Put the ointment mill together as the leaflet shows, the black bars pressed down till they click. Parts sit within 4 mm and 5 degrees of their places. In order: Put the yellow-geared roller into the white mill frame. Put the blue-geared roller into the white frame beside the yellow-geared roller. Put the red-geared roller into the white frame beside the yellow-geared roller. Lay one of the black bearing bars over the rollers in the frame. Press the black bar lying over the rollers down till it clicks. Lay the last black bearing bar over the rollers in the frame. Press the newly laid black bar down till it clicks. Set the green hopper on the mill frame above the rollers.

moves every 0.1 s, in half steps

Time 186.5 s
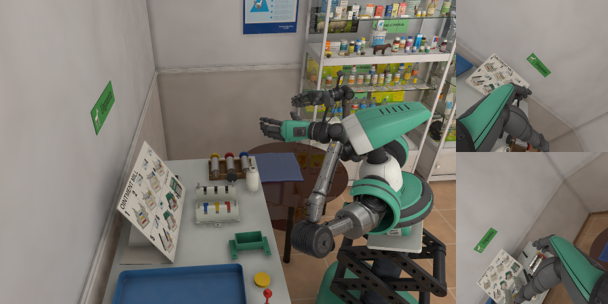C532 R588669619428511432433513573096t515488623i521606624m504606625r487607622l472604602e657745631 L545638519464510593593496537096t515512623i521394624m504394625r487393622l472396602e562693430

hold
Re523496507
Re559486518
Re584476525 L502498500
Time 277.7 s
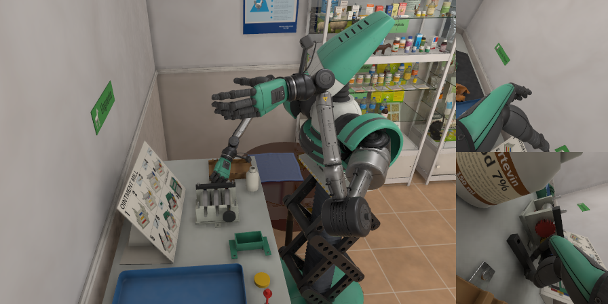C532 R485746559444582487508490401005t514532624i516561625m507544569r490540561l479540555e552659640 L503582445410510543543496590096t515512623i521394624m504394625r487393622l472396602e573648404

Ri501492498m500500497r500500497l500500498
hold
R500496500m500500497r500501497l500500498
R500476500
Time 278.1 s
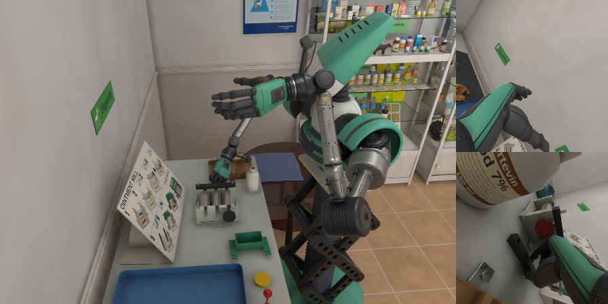C532 R485746559444582487508490401005t514532624i515561626m507544566r491540558l479540553e552659640 L503582445410510543543496590096t515512623i521394624m504394625r487393622l472396602e573648404

R500454498m500500497l500501498
R501440494m500500497r499501499
R503432486500498500500t502511497i502490497m500501498l500501499
R504424478t502513496i502488496r500501499l500501499
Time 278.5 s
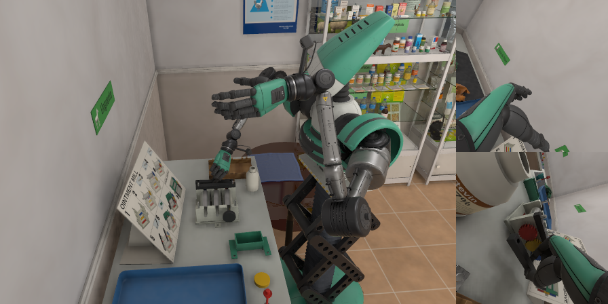C532 R485733557444582487509490401005t515533624i516561626m507545563r490541557l478541551e552650641 L503581445410510543543496590096t515512623i521394624m504394625r487393622l472396602e573648404

R503418468502500500500t502516495i502485495r500501499
R505416449502500500500t502517494i503484494r500501499
R505416431502500500500t502519493i503482493r500501499
R507438425502500500500t502520493i503481492e477528486
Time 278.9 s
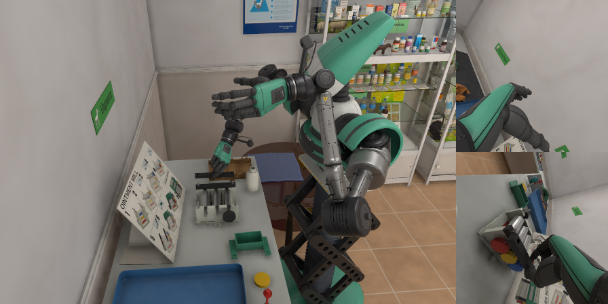C532 R486717546444582488509491401005t515533624i516560625m507545563r490543556l478542551e551646642 L503581445410510543543496590096t515512623i521394624m504394625r487393622l472396602e573648404

R506462423502500500500
R506484421i503481493
R508494415502500500500
R508498403502498500500t502515496i502487496
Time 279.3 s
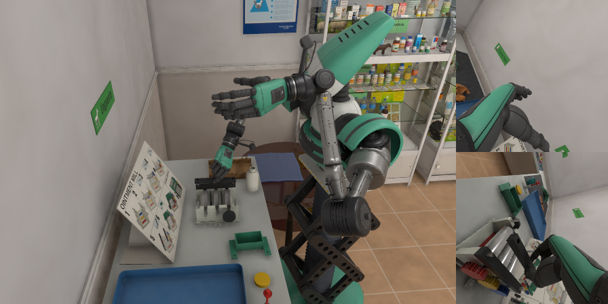C532 R487714532444582489509493401005t515533624i515560625m507545563r490543556l478542550e544659636 L503582445410510543543496590096t515512623i521394624m504394625r487393622l472396602e573648404

R509498391502498500500t502512497i502489497m500500499
R510498399502498500500t502514496i502487496
R510500417t502516495i503484494
R505510445502500502500t502518494i503482493
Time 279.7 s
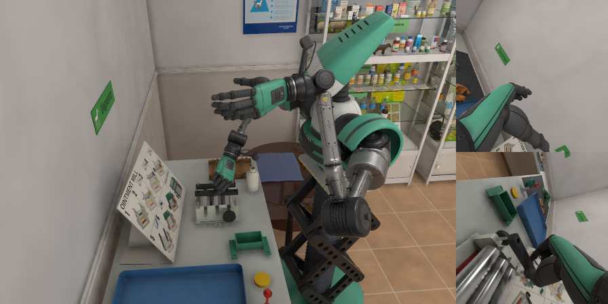C532 R489714510445583490510494401005t515533624i516561625m507545562r490543556l478542550e535675621 L502582444410510543542496590096t515512623i521394624m504394625r487393622l472396602e573648404

R503522470t501512496i502488496
R503520490t501510497i501490497
R502510498t501509497i501492497
hold
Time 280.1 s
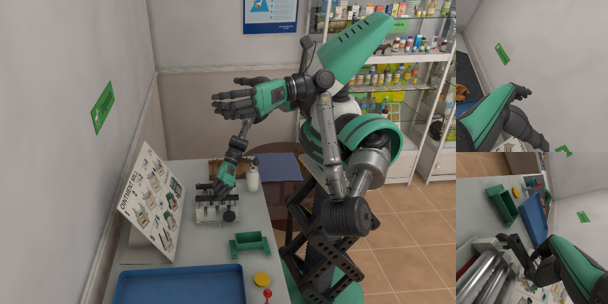C532 R489717508444582490510495401006t515533624i515561625m507545562r490543556l478542550e534679617 L503581445410510543543496590096t515512623i521394624m504394625r487393622l472396602e573648404

hold
hold
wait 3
R498508504498498498500
R499516506494496497500
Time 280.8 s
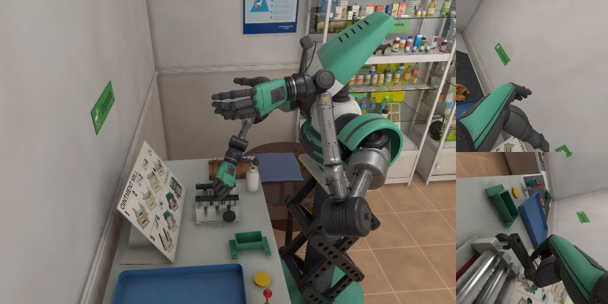C532 R489718508444582489511494401005t515533624i515561625m507545562r490543556l478542550e534679618 L503582445410510543543496590096t515512623i521394624m504394625r487393622l472396602e573648404

R499524506
R498524502
R500524500
R500522500
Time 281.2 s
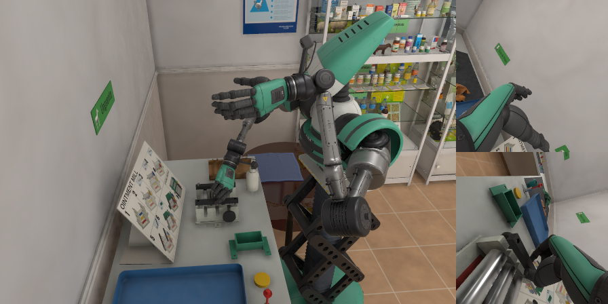C532 R489723509445583487512492401005t515533624i515561625m507545562r490543556l478542550e536679619 L503582445410510543543496590096t515512623i521394624m504394625r487393622l472396602e573648404

R502520500
R500514500
R500508500
hold
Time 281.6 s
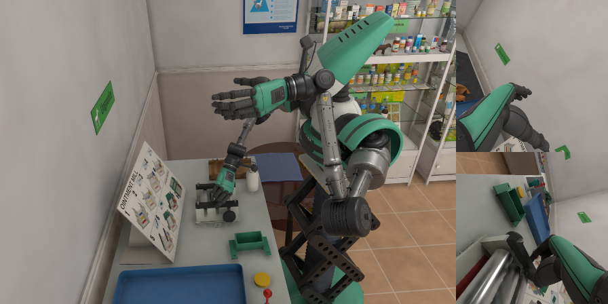C532 R489726509446583487512492401005t515533624i515561625m507545562r490543556l478542550e536681618 L503582445410510543543496590096t515512623i521394624m504394625r487393622l472396602e573648404

hold
hold
Rt500504499i501495499
R500500500500500498500t500501500i500499500
Rt500499500i500501500
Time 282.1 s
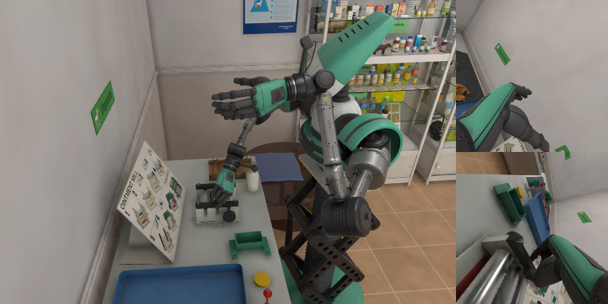C532 R489726508446583487512492401007t515532624i516562625m507545562r490543556l478542550e536681618 L503582445410510543543496590096t515512623i521394624m504394625r487393622l472396602e573648404

Rt500499500i500502500
Rt500498500i500502500
Rt501497500i500503500
Rt500494500i499505500m500499504r500500503l500499503
Rt500495500i500504500m500498507r500499503
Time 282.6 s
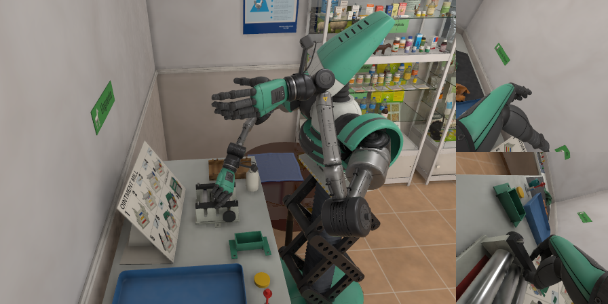C532 R489726508446583487512492401013t515528624i515566625m507545563r490543556l478541551e536680618 L503582445410510543543496590096t515512623i521394624m504394625r487393622l472396602e573648404

Ri500503500m500498508r500498507l501498506
R500496500m500498504r500499504l500499503
R500480500502500498500m500499503l500500502
R500464496504500496500m499500502r500500502l500500502
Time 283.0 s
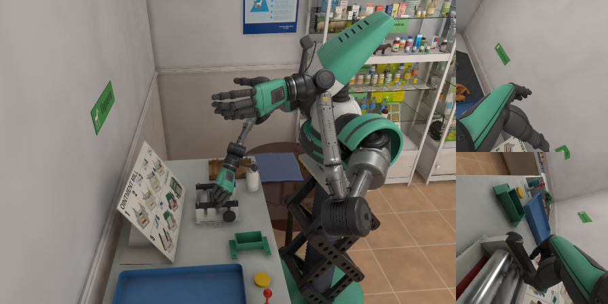C532 R489726508446583487512492401016t515525624i515569625m507542570r490541562l478539556e536680618 L503582445410510543543496590096t515512623i521394624m504394625r487393622l472396602e573648404

R498466484507502485500
R501480470511506473500m500501502r500500502
R501498468513506471500r500500502l501500502
R501512474510504477500
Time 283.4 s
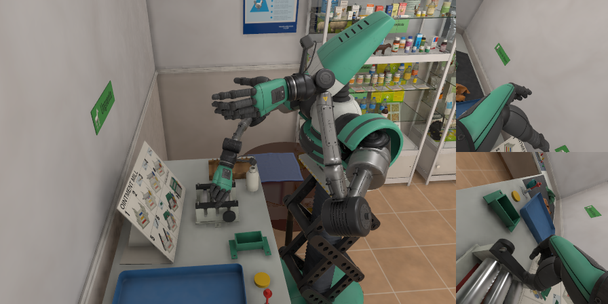C532 R490721504459591494508498400016t515525624i515569625m507543573r490541564l478539558e529680611 L503582445410510543543496590096t515512623i521394624m504394625r487393622l472396602e573648404

R501520486505502487500m500501501
R502522496r500499501
R500528502
R498536502e502502502
